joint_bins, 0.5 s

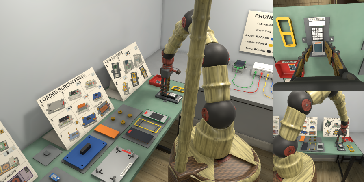R joints 8 30 27 81 0 42 -47, 658 -88 898, -1 0 -100, -64 77 0, 54. Torso joints 244. Base. Camera -558 570 1749, 80 -29 -53, -34 -94 0

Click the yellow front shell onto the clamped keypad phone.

130 125 126 128 128 131 126 124 128 128 128 128
